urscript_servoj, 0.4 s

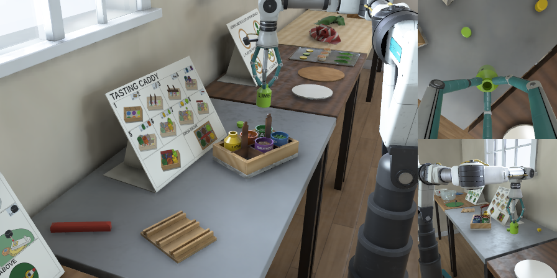R joints 79 96 -78 101 -89 90 -84, 373 -533 129, 1 0 -100, -3 -100 0, 21, tips 0 -17 198, 14 8 198, -14 9 199. Torso joints 387. Base. Camera 321 1087 693, 14 -89 -44, -99 -16 0
servoj([1.3813, 1.6759, -1.3587, 1.7576, -1.5605, 1.5634, -1.4598])
rq_move(225)
set_thumb([0.000, -0.017, 0.198])
set_index([0.014, 0.008, 0.198])
set_middle([-0.014, 0.009, 0.199])
set_torso([0.387])
set_base([0.000, 0.000, 0.0000])

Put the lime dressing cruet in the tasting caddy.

servoj([1.4395, 1.5708, -1.2218, 1.9861, -1.5033, 1.7554, -1.2019])
rq_move(247)
set_thumb([0.000, 0.002, 0.192])
set_index([-0.010, -0.007, 0.187])
set_middle([0.010, -0.006, 0.188])
set_base([0.000, 0.000, -0.0001])
